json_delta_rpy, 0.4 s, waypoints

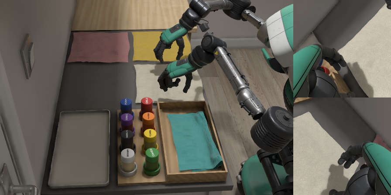R 601 -205 76, 3 1 -100, 98 19 3, 52, tips 15 13 124, 23 80 125, 6 80 125, -10 40 66, -21 39 60. L 602 -13 77, 2 0 -100, -97 25 -2, 52, tips 15 -14 125, 24 -80 126, 7 -80 125, -10 -40 66, -21 -39 60. Base. Camera 779 1009 863, -6 -78 -63, -100 7 1

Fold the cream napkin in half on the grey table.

{"right": {"position": {"x": 13.2, "y": -36.8, "z": -35.3}, "rotation": {"roll": -0.3, "pitch": 0.7, "yaw": 0.0}, "thumb": {"thumb_x": 0.1, "thumb_y": 0.0, "thumb_z": 0.0}, "index": {"index_x": 0.0, "index_y": 0.2, "index_z": 0.0}, "middle": {"middle_x": 0.0, "middle_y": 0.1, "middle_z": 0.0}, "ring": {"ring_x": -0.1, "ring_y": 0.1, "ring_z": -0.3}, "little": {"little_x": 0.2, "little_y": -0.1, "little_z": 0.0}}, "left": {"position": {"x": 15.2, "y": -36.7, "z": -36.6}, "thumb": {"thumb_x": 0.1, "thumb_y": 0.2, "thumb_z": 0.0}, "index": {"index_x": 0.0, "index_y": -0.2, "index_z": 0.0}, "middle": {"middle_x": 0.0, "middle_y": -0.1, "middle_z": 0.0}, "ring": {"ring_x": -0.1, "ring_y": 0.1, "ring_z": -0.7}, "little": {"little_x": -0.6, "little_y": 0.1, "little_z": 0.0}}, "base": {"forward": 0.2, "left": 0.0, "turn_left": 0.0}}
